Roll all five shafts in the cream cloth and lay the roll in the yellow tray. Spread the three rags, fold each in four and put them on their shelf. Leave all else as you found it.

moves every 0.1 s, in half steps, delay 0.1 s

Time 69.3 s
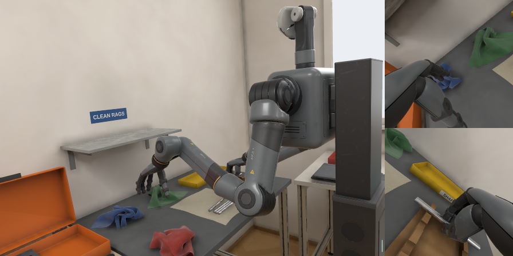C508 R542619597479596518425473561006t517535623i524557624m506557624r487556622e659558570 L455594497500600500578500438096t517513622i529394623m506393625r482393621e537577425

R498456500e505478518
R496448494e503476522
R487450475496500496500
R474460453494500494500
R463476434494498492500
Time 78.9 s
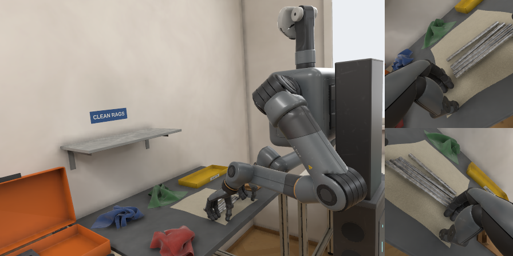C508 R552621535501600499422502563028t516524624i525568625m506569625r485569621e651568561 L518623495502600499578497438028t517476624i525432624m506431624r485431621e583565405

R500506500i500503501 Lm500500501
Rm500501500 Li500498501
Lm500499501
Ri500504500
Li500497500
R500506500500500500500 L500506498500500500500
R500504500500500502500i500504501 L502506498502500502500
R502504500502500504500 L502506498502500504500m500498501
R502506500504500504500 L502506498504500506500
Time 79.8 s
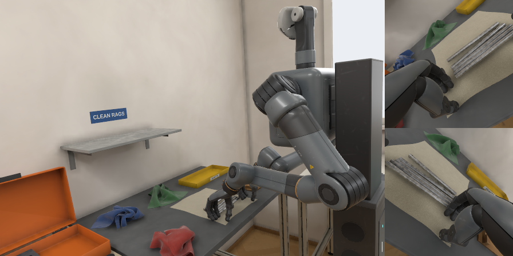C508 R552622535499600500422499563029t516525623i526570625m506570624r485569621e652568560 L518623494500600500578500438029t517476624i526430625m506431625r485431621e585565404

R502506500504500502500t501500500 Lt500500499i500501500
R500506500i500499500m500499500
Ri500497499 Lm500501499
hold
Lt500499500i500501500m500502499r500504500
